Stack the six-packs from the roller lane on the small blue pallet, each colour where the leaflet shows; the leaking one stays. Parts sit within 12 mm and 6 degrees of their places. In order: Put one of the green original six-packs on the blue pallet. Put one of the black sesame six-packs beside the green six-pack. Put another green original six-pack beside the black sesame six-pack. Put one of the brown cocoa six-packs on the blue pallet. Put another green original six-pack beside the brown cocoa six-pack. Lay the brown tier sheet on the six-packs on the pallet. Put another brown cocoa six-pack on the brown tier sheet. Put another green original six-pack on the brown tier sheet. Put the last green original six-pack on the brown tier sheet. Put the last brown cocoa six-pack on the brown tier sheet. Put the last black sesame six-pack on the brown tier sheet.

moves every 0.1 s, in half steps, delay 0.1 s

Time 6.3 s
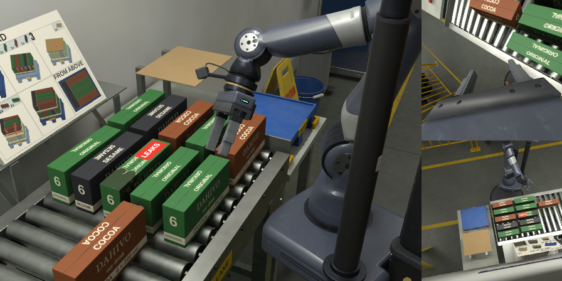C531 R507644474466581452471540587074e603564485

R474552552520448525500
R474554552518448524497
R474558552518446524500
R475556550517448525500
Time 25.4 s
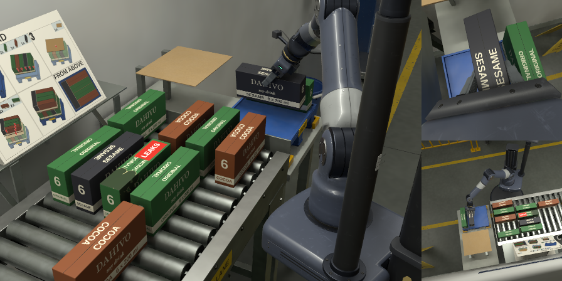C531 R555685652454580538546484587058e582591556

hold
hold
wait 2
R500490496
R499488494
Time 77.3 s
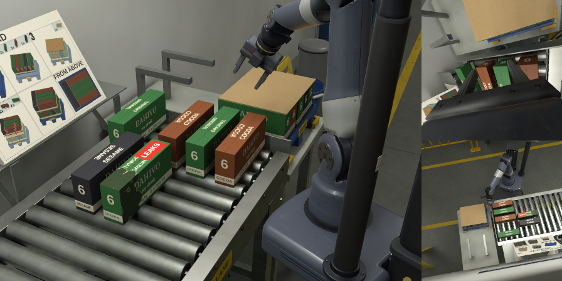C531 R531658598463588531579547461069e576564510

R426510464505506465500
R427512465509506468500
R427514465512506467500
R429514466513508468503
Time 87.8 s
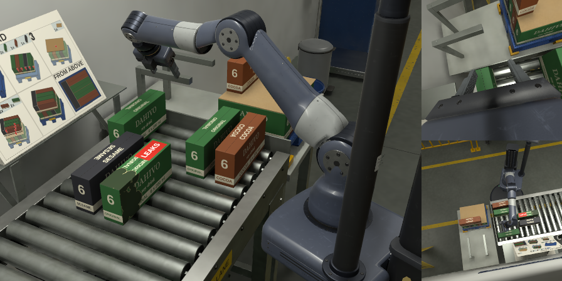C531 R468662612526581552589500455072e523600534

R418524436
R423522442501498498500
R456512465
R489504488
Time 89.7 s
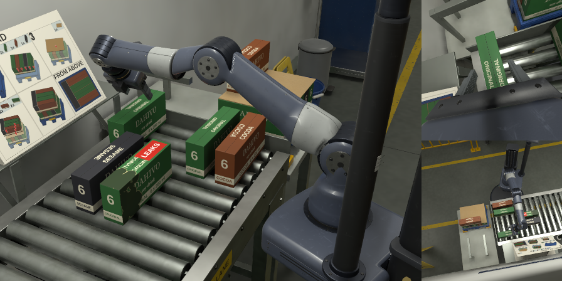C531 R450672599526581553590501456072e509615529

R503556499
R503532499
R503514499
R503504499
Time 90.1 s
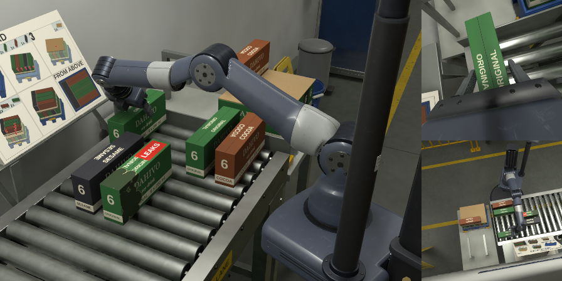C531 R450688599526581553590501456072e508619529

hold
R503498499500500500460
R502498501500500500460
R502498501500500500460
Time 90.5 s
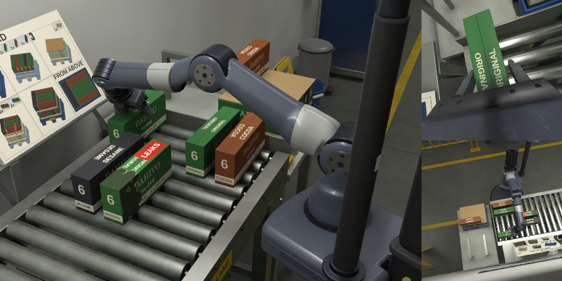C531 R450688599526581553590501456071e507620529

R504498500500500500460
R504498500500500500490
R504498500500500500490
R504490500500500500490
R504456500
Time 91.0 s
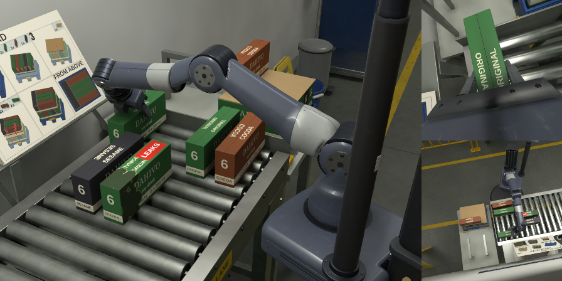C531 R449688599526581553590501456058e507620529

R503414499
R501384498
R502380497
R501386498
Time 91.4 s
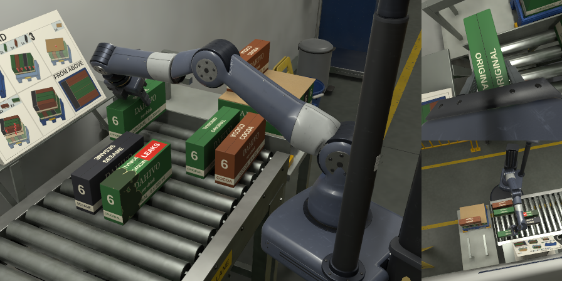C531 R450678599526581553590500456058e509615529

R501396498
R503434499
R503472499
hold
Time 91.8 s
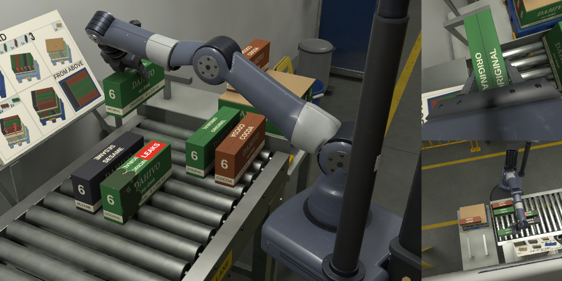C531 R449656599525581553590500456058e510614528

hold
hold
hold
R505490496
hold
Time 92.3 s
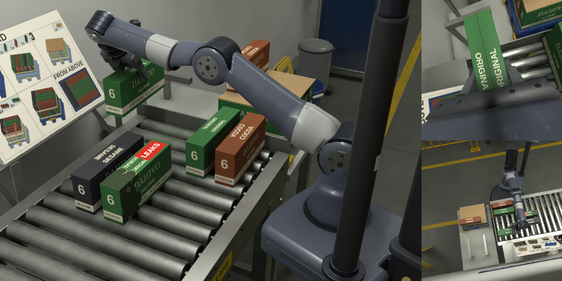C531 R449656599526581553590500456058e510614528

hold
hold
R533466497
R565446494502500501500
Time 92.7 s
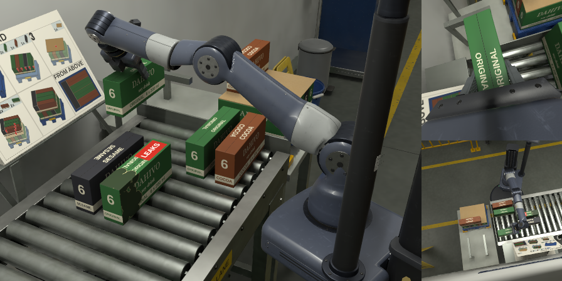C531 R449656599526581553590500456058e510614528

R591450492502500504500
R597478489501500503500
R604490490501502503500
R608490491502502504500
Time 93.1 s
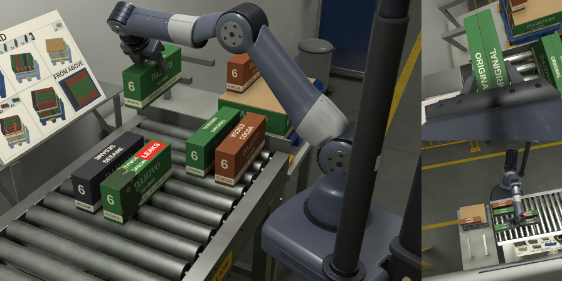C531 R466649598524581554590502457058e525591523

R608490491
R608488491502502501500
R608488491501502503500
R605490491501502503500
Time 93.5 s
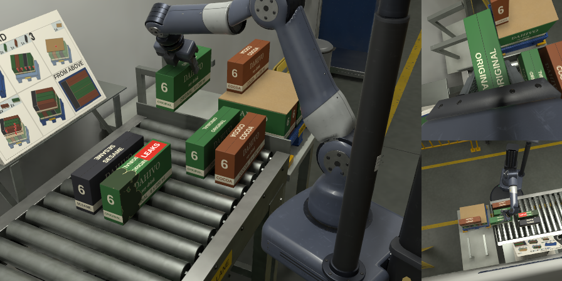C531 R490649596523580555590505456058e543576518

R604492493503502502500
R605492499503502502500
R603492506501502503500
R598496518501502503500
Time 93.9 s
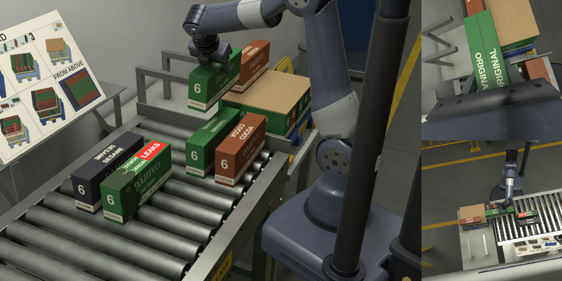C531 R513649596521580556589508455058e559568511

R591500532503502502500
R583500544503502502500
R575502557502500504500
R563504569502500504500
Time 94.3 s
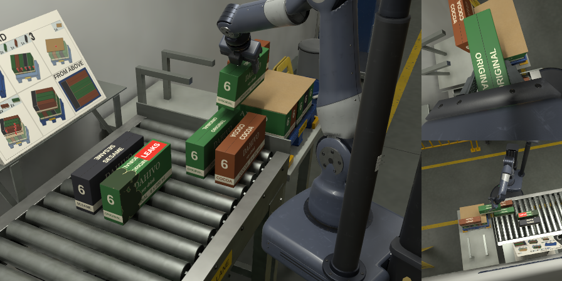C531 R533651603519580557589511455058e568565509

R551506576503502502500
R542506579503502502500
R537508583503500502500
R532506584502500504500
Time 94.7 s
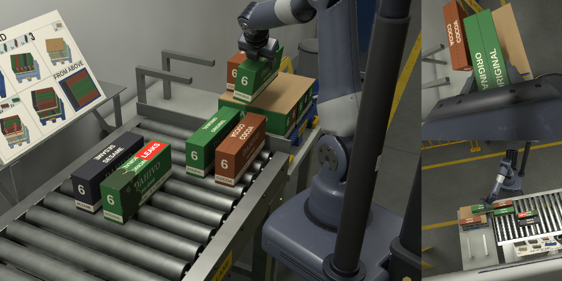C531 R545654619518580558588513455058e568567518

R530506586
R530506586503500502500
R530508586505500503500
R527508584505502503500
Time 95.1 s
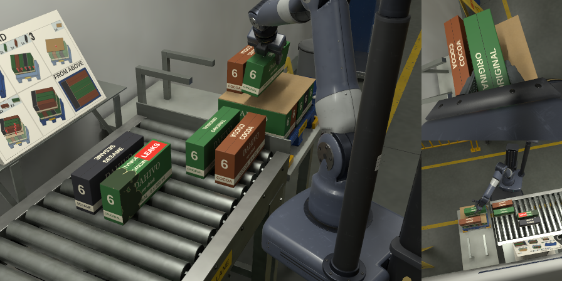C531 R553658639516580558588515455058e568573532

R514516571
R499526554503500502500
R492530531
R491524511
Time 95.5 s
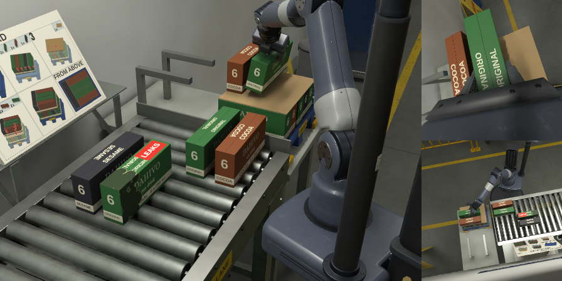C531 R557664655516579559587517454058e568582545

R491510499
hold
hold
R497502498501500503510
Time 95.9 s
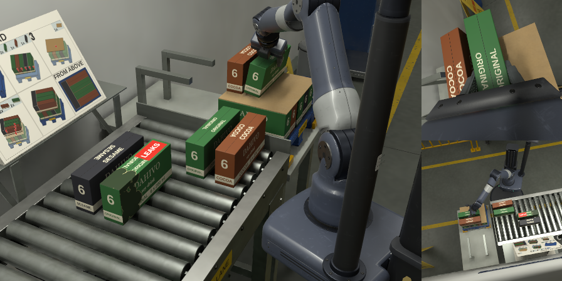C531 R556668656516579559587517454058e567584548

R497502498501500503505
hold
hold
hold
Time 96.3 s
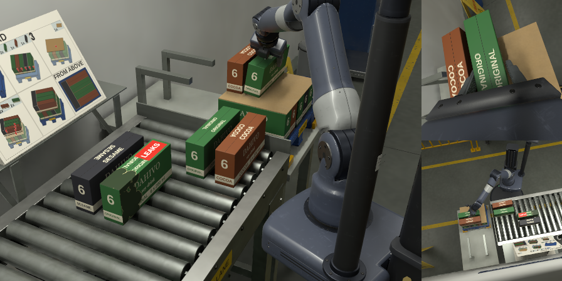C531 R555668657515579560587518454063e567584548

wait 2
R505478496
R507454497498500499500
R507436497499500497500
R503432495
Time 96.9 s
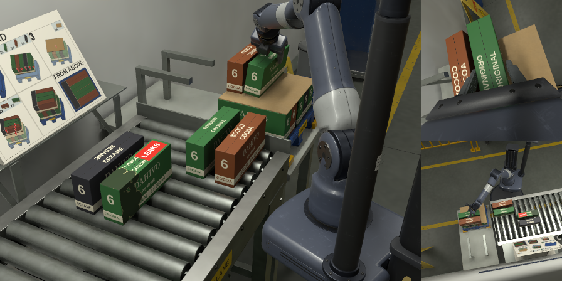C531 R556663657515579559587518454063e567583546

R494432480
R481442459498500499500
R465474435498500496500
R454504416496500495503
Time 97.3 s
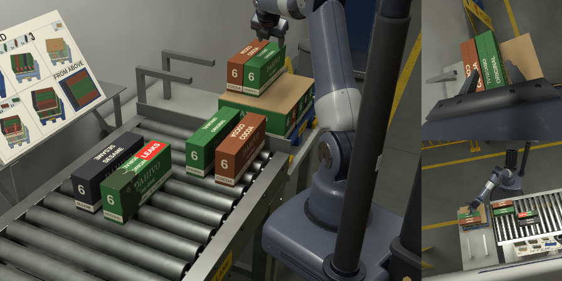C531 R554649652516579559587517454063e568578540

R451518407
R450520404497500498500
R450522404495500497500
R450522404495500497500
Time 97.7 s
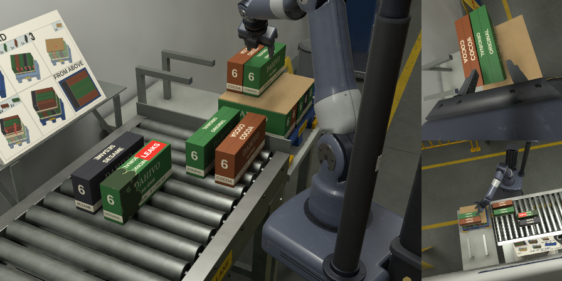C531 R543652633518580557588513454066e565572528

R450522404495500497500
R451520407495500497503
R451522407496500495500
R451522407495500497500
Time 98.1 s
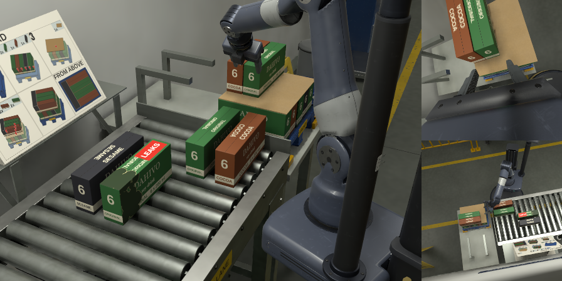C531 R532656612520581555588509454068e563569518

R451522407495500497500
R452520408495500497500
R449520406495500497500
R451522407495500497503
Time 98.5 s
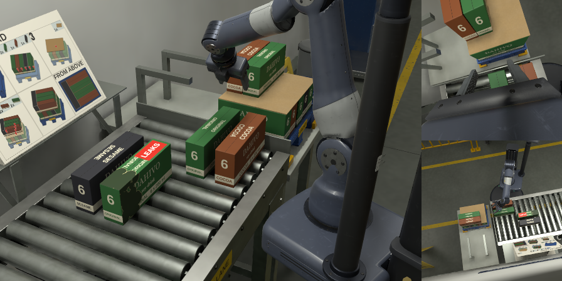C531 R522661594523582553589505454069e559567512

R449522408495500497500
R453520413495500497500
R471512446
R493504481
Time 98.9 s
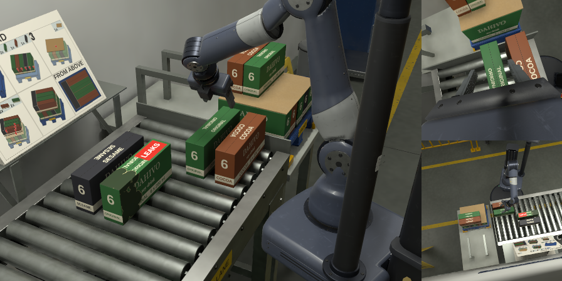C531 R510666571525583550589501454072e554568507

R502500501
hold
hold
hold
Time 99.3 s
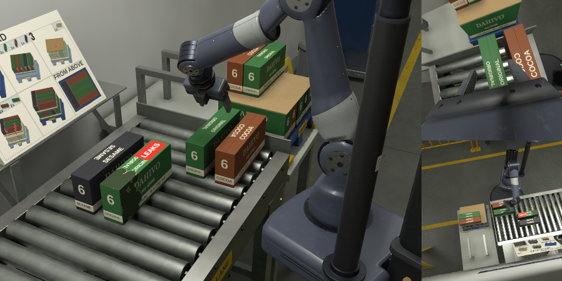C531 R508666569525583550589501454072e554568506

hold
hold
R499502502
hold
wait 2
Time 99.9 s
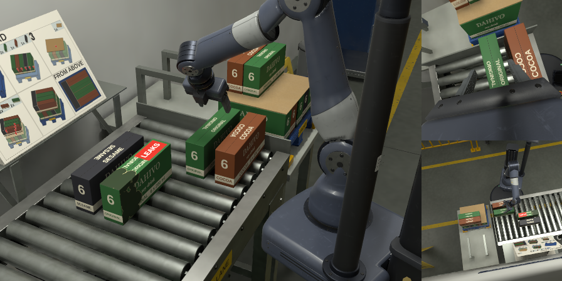C531 R508667569525583550589501454072e553568506

R503532499
R503566499
R501582498
R501580498
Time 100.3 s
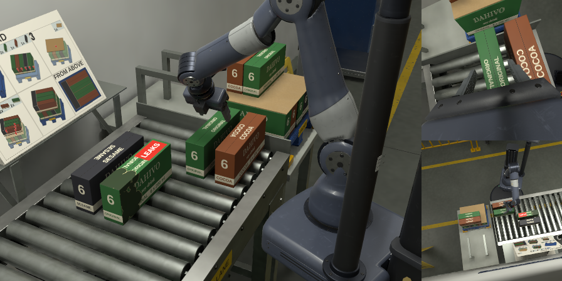C531 R508676569526583550589501454072e549570509

R501558498
R503536499
R503514499
R503504499
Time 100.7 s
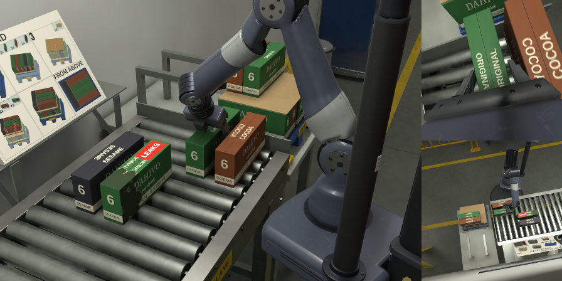C531 R508687569526583550589501453072e542575513

hold
R503498499500500500460
R503498499500500500460
R502498501500500500460
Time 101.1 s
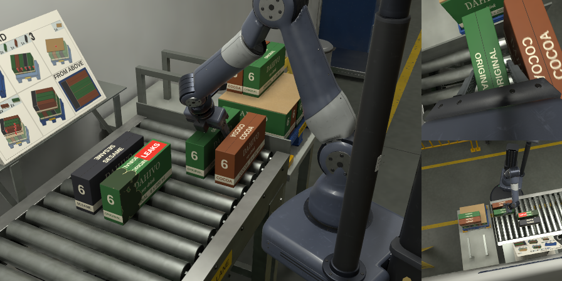C531 R508688569526583550589501454062e542575513

R502500501500500500460
R503492499500500500490
R503458499500500500490
R502416501500500500490
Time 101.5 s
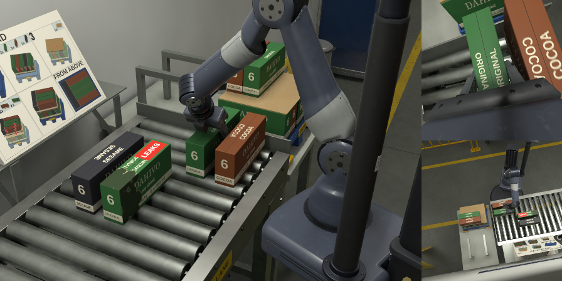C531 R508688569526583550589500454058e542575513

R500390500
R501384498
R501386498
R500394500
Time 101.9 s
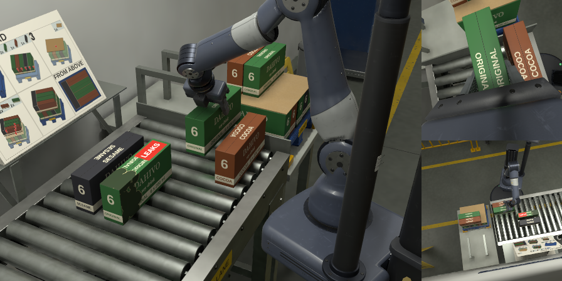C531 R508666569526583549589499454058e552569507

R500434500
R500472500
hold
hold
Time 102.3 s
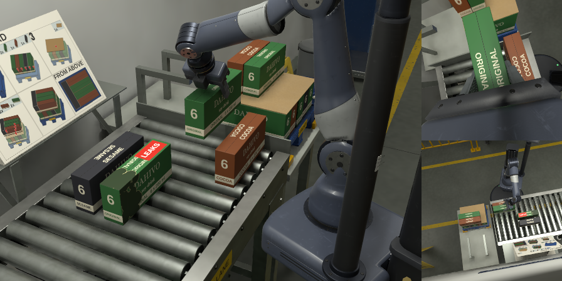C531 R508656569526583549589500454058e558566503

R539492525502500504500
R575492550504500505500
R593490562504500505500
R588490559504500505500
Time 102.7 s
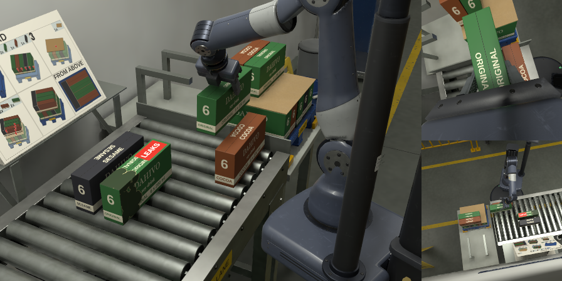C531 R518656576523583550589503454058e563565503

R590490560504502505500
R588490559504502505500
R588490559504500505500
R585490559504500505500
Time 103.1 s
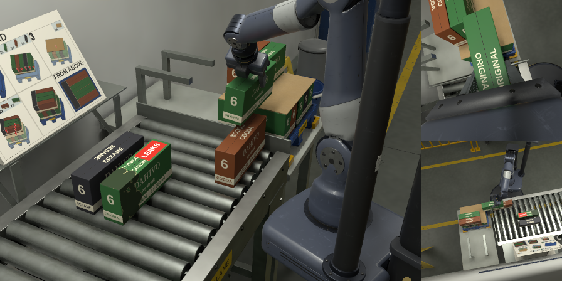C531 R537656590520583552588508454058e571563503

R582490564
R575492569502500504500
R565494577504500505500
R557496582504502505500
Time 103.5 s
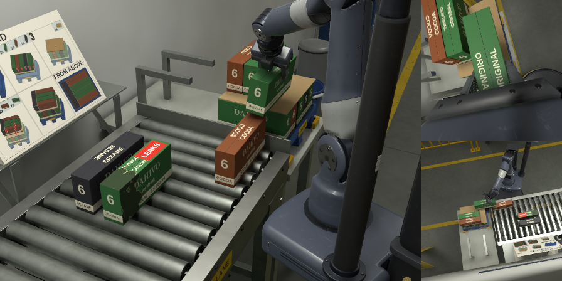C531 R554656605517583553588511454058e575564506

R544498583505502503500
R537498588505500503500
R531498589
R529500592504500505500
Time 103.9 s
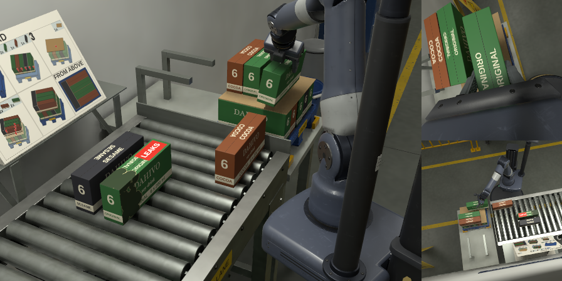C531 R564658624515583554588514454058e574567519

R528500589
R527500588505500503500
R513510572
R499522554
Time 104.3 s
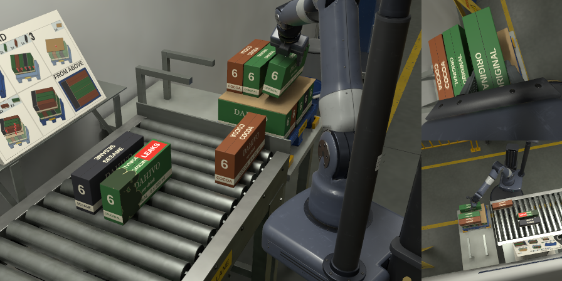C531 R570661644513582555587517454058e575574534

R493524529503500502500
R494520510
R497506498
R496498495
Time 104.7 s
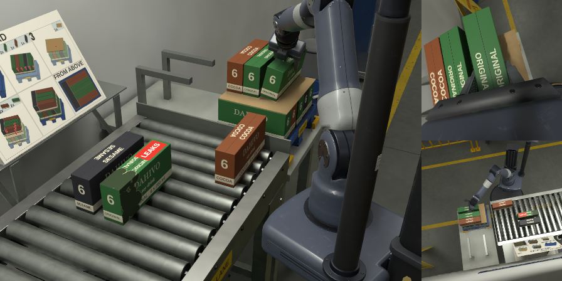C531 R569668650513582557587518455057e574579543

hold
hold
R499504497501500503510
R499504497501500503505
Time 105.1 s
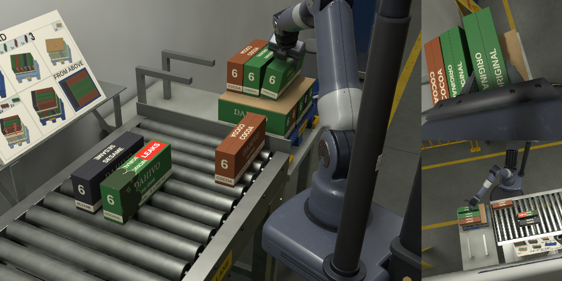C531 R569668650513582556587517455058e574579543

hold
hold
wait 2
R501478498
R501452498498500499500
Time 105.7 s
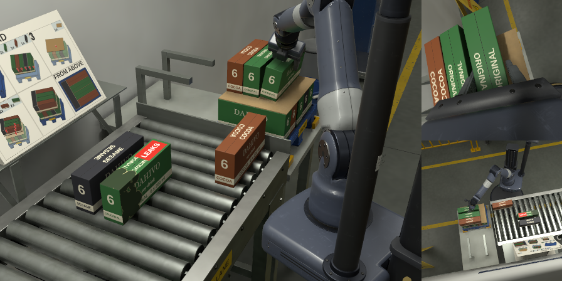C531 R569668650512582557587518455063e574579543

R503432499
R502430497499500497500
R494434480
R481444459498500499503
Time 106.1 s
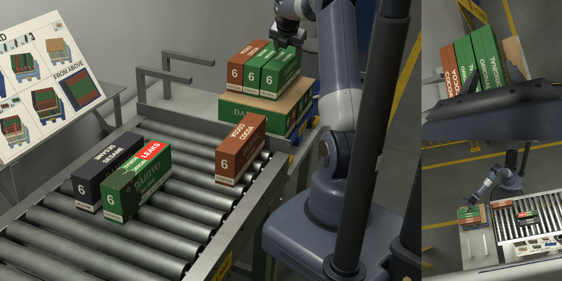C531 R569656650513582556587517455063e574576539

R470472431499500497503
R462504411498500496500
R457518404498498496500
R455520403496498495500
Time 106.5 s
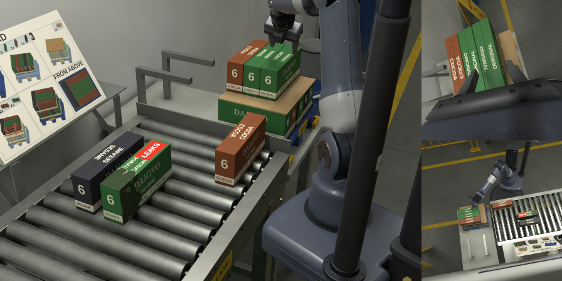C531 R563650636515582555588515455066e573570527

R457522401496500495500
R459522405496500495503
R458522402
R457522404497500498500
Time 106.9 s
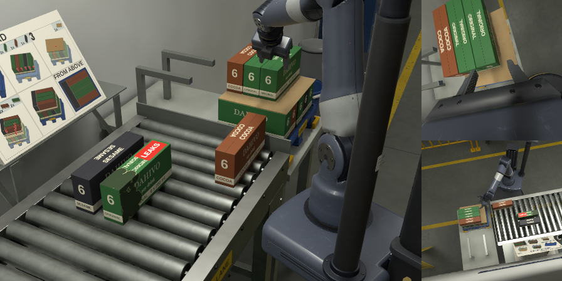C531 R553654615518583554589510455069e572566514

R457522401496498495500
R457522404496498495500
R459520405495500497500
R457522404495500497504
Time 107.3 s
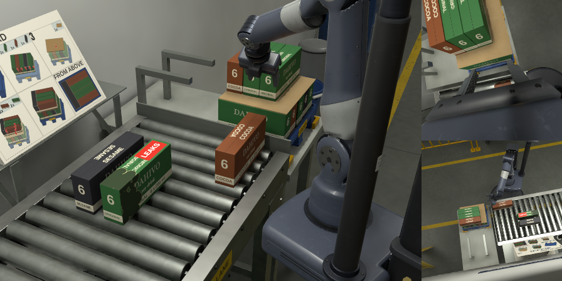C531 R544658596519583553589507456069e572564505

R456522405495500497500
R456522405496498495504
R457522404
R460520410497500498500
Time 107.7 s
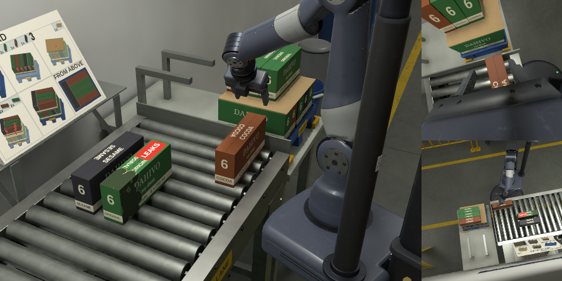C531 R533664572522583551590503456074e572563499

R475512446497500498500
hold
R500502500
hold
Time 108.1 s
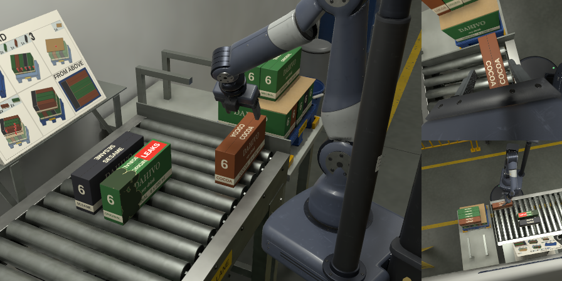C531 R528667559524583550590501456074e570563497

R500504500
R500532500
R503564499
R503582499
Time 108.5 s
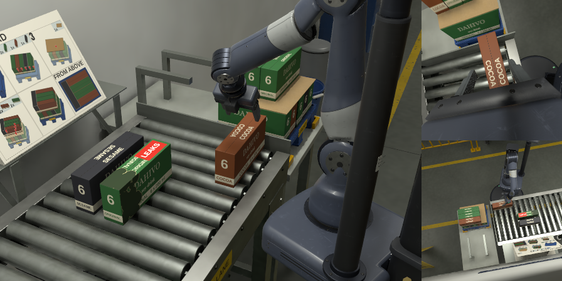C531 R527670559523584549590501456074e568563498

R503582499
R501560498
R500534500
R503516499
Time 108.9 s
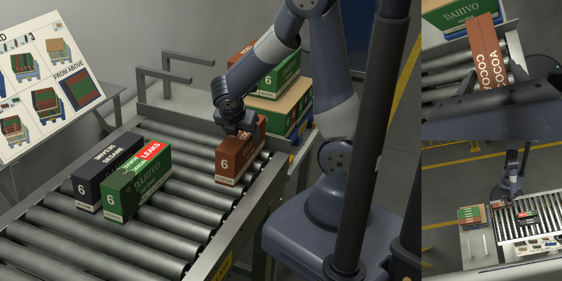C531 R528686559524584549590500456074e556567506

hold
hold
R500498500497500501460
R500498500498500499460
